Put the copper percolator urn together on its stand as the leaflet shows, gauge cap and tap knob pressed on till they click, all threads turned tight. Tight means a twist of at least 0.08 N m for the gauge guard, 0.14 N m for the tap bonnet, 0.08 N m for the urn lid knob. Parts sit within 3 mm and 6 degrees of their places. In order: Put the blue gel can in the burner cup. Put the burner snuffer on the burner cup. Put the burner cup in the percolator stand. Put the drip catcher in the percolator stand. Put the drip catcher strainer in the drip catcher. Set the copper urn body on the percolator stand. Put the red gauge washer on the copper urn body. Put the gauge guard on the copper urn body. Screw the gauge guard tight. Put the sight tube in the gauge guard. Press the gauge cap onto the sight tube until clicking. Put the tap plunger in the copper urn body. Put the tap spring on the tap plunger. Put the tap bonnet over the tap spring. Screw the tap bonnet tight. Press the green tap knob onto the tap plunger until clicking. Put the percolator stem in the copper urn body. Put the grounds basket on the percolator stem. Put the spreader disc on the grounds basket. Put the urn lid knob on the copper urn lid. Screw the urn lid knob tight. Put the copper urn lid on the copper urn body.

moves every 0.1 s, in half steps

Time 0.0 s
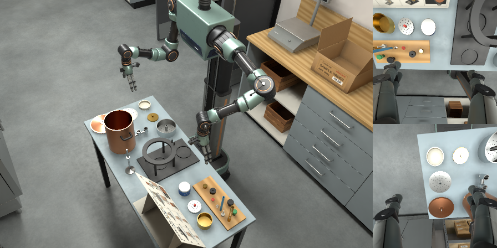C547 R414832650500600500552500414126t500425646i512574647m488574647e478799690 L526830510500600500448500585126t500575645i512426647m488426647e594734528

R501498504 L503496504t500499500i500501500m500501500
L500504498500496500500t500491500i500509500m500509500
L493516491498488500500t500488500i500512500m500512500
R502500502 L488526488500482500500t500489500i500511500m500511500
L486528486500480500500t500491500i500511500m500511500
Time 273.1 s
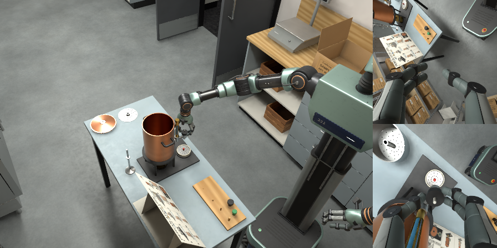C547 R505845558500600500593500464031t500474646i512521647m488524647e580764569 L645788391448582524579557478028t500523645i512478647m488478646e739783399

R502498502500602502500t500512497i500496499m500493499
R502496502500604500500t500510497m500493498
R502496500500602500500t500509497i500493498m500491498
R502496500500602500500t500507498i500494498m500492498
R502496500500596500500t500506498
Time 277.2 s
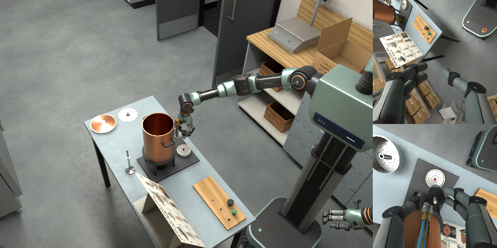C547 R504845558500600500590500457032t500475646i512524646m488525647e580764569 L645788391448582524579557478028t500523645i512478647m488478646e739783399

R502498500500452500500t500501500i500495500m500494500
R502498500500494500500m500500499
R504498501500542500500t500502499i500499500m500498499
R502498502500582502500t500507498i500498499m500495498
R502498500500600502500t500511497i500495498m500492498
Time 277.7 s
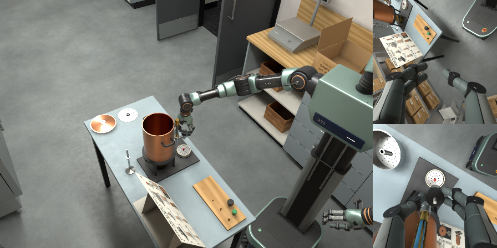C547 R504845558500600500590500456030t500475646i512522647m488523647e580764569 L645788391448582524579557478028t500523645i512478647m488478646e739783399

R502496500500604500500t500512496i500493497m500490497
R502496500500604500500
R502498500500602500500i500492498
R502496500500596500500t500510497m500489497
R500496500500582500500t500507498i500494499m500492498
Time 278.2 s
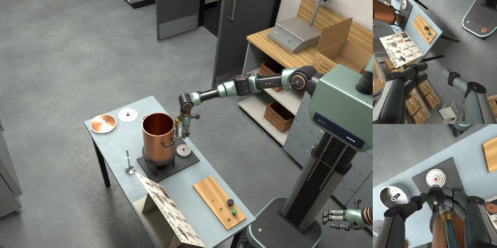C547 R505845558500600500509500400028t500478645i512522646m488523647e580764569 L645788391448582524579557478028t500523645i512478647m488478646e739783399

R500496500500552500500t500503499i500498499m500497499
R500496502500514502500t500499500i500501500m500501500
R500498502500464502500t500498500i500502500m500503500
R500498502500422500500t500497500i500503500m500504500
R502498500500400500500t500497500i500504500m500504500
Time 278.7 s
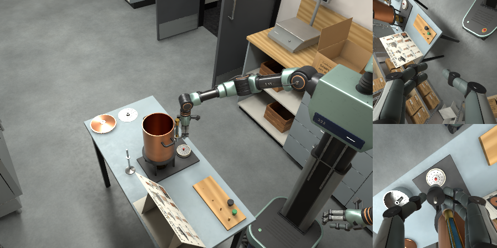C547 R504845558500600500514500401033t500475645i512524647m488525647e580764568 L645788391448582524579557478028t500523645i512478647m488478646e739783399

R502498500500394500500
R502496502500390500500t500498500i500502500
R504496501500392500500t500504500i500496500m500495500
R504496501500400500500
R504498499500418500500t500505500i500495500m500495500
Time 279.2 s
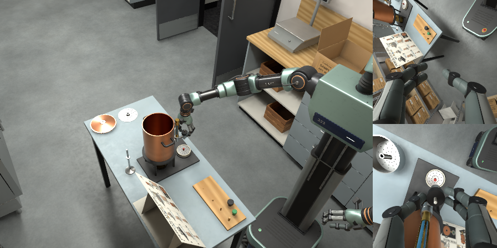C547 R504845558500600500590500457032t500475645i512525647m488525647e580764569 L645788391448582524579557478028t500523645i512478647m488478646e739783399

R502498500500454500500t500502500i500495500m500495500
R502498500500492500500t500499500i500495500m500500499
R504498499500542500500t500503499i500499499m500498499
R504498499500582500500t500507498i500497499m500495498
R502498500500598500500t500511497i500496498m500492498
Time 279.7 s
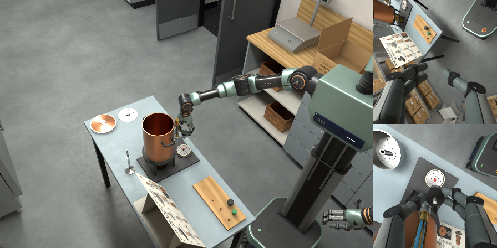C547 R504845558500600500585500448029t500476645i512521646m488524646e580764568 L645788391448582524579557478028t500523645i512478647m488478646e739783399

R502498500500604500500t500508498i500496499m500493499
R502498500500602502500
R502498500500602502500t500508497i500494498m500492498
R500498500500596500500t500509497m500491498
R500498500500584500500t500507498i500495499m500493498
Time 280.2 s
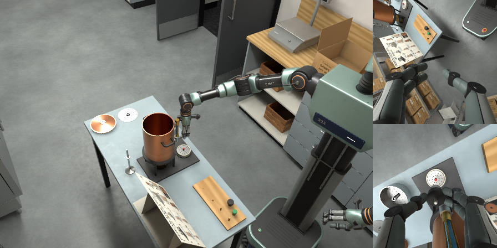C547 R505845558500600500508500400027t500478645i512521646m488523647e580764568 L646788391448582524579557478028t500523645i512478647m488478646e739783399

R500498500500550500500t500502500i500498500m500498500
R498498500500512500500t500499500i500501500m500501500
R498498502500464502500t500498500i500503500m500503500
R500498502500424502500t500497500i500504500m500504500
R500498502500402500500t500496500i500504500m500505500
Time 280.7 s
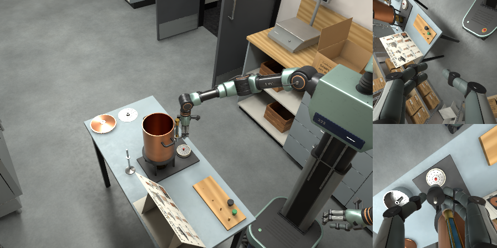C547 R504845558500600500514500401033t500475646i512524646m488526647e580764569 L645788391448582524579557478028t500523645i512478647m488478646e739783399

R502498502500392500500t500497500i500503500m500503500
R504498499500390500500m500501500
R504496499500392500500t500505500i500496500m500495500
R504496499500402500500m500490500
R502496502500416500500t500505500i500495500m500495500
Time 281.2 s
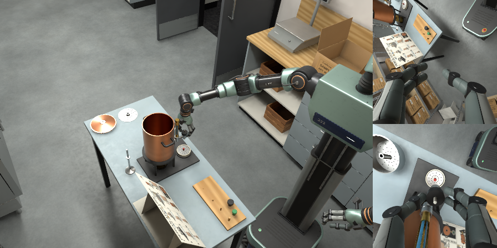C547 R504845558500600500590500457032t500475646i512524647m488525647e580764569 L645788391448582524579557478028t500523645i512478647m488478646e739783399

R502498502500452500500t500501500i500495500m500494500
R502498500500482500500i500495500m500500499
Rt500505498i500498499m500495498
Rt500510497i500496498m500492497
Rm500492498
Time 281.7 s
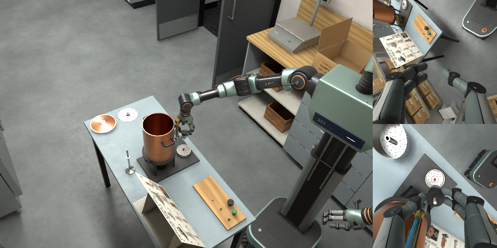C547 R504845558500600500597500478029t500476645i512521646m488523647e580764568 L645788391448582524579557478028t500523645i512478647m488478646e739783399

R502498500500502500500
R504498499500510500500t500508498
R504498499500546500500
R504498499500582500500
R502498500500600500500
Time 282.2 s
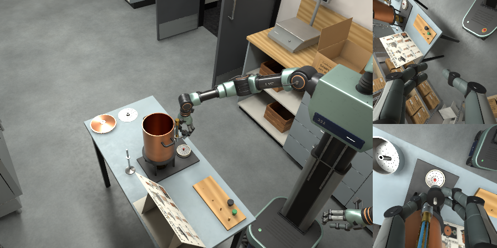C547 R504845558500600500580500440028t500477645i512521646m488523647e580764568 L645788391448582524579557478028t500523645i512478647m488478646e739783399

R502498500500602502500
R502498500500602502500t500509497i500495499m500491498
R502498500500604500500t500510497i500494499m500490498
R500498500500598500500t500511496i500493498m500489497
R500498500500584500500t500508498i500495499m500492498
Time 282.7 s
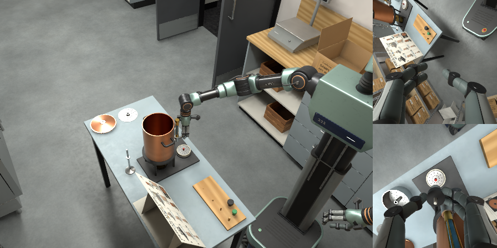C547 R505845558500600500501500400028t500477645i512521646m488523647e580764568 L645788391448582524579557478028t500523645i512478647m488478646e739783399

R500498500500550500500t500503499i500498499m500497499
R498498502500512500500t500499500i500501500m500501500
R498498502500464502500t500498500i500503500m500503500
R500498502500424502500t500497500i500504500m500504500
R500498502500400500500t500496500i500504500m500505500
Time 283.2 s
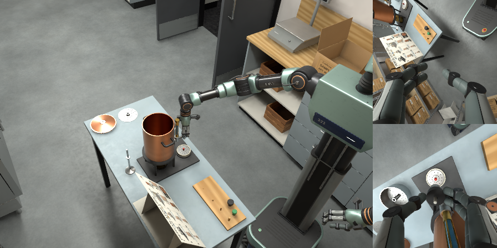C547 R504845558500600500524500403034t500474646i512525646m488526647e580764568 L645788391448582524579557478028t500523645i512478647m488478646e739783399

R502498502500392500500i500503500m500503500
R504496499500392500500
R504496499500392500500t500505500i500496501m500495500
R504496499500402500500m500494500
R502498502500416500500
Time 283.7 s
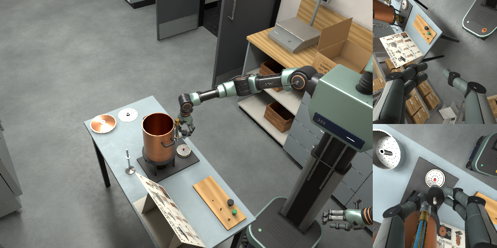C547 R504845558500600500593500463032t500475646i512523647m488524647e580764568 L645788391448582524579557478028t500523645i512478647m488478646e739783399

R502498502500450500500t500501500i500494500m500494500
R504498499500492500500t500502499i500498499m500498499
R504498499500542500500t500506498i500496498m500496498
R502498500500582502500t500511497i500494498m500494498
R502498500500600502500t500509497i500495498
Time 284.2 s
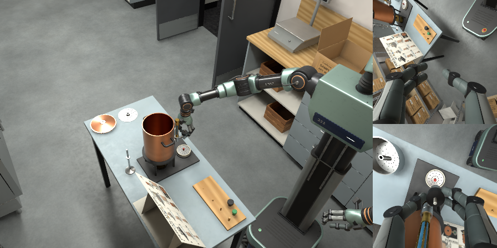C547 R504845558500600500580500440028t500477645i512521646m488523646e580764568 L645788391448582524579557478028t500523645i512478647m488478646e739783399

R502496500500602500500i500494499
R502496500500604500500t500507498
R502496500500602500500m500493498
R500496500500596500500t500508498i500493498m500492498
R500498500500582500500t500507498i500494498m500494498
